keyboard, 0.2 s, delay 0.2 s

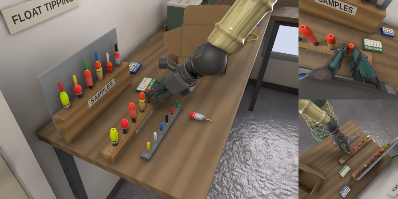R 4 469 618, -61 72 32, 47 0 88, 21. Camera 1333, -2 62 78, 100 3 0

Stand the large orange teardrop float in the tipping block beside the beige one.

> f3 s1 x6
